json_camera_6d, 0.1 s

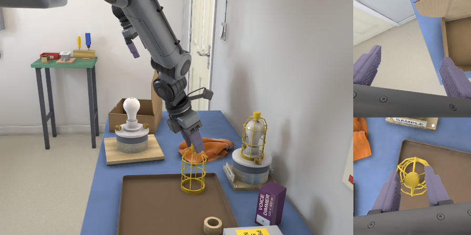R 53 79 940, 34 79 51, 48 32 -82, 40. L -167 -321 1538, 39 81 44, -40 58 -71, 94. Base. Camera 549, 3 -94 -35
{"right": {"position": [0.053, 0.079, 0.940], "rotation": [0.810, -0.520, 0.270, 0.479, 0.323, -0.816], "gripper": 0.040}, "left": {"position": [-0.167, -0.321, 1.538], "rotation": [0.827, -0.102, -0.553, -0.403, 0.578, -0.709], "gripper": 0.094}, "base": [0.000, 0.000, 0.000]}

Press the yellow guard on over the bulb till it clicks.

{"right": {"position": [0.053, 0.078, 0.939], "rotation": [0.810, -0.521, 0.270, 0.479, 0.322, -0.816], "gripper": 0.000}, "left": {"position": [-0.167, -0.321, 1.538], "rotation": [0.827, -0.102, -0.553, -0.403, 0.578, -0.710], "gripper": 0.094}, "base": [0.000, 0.000, 0.000]}
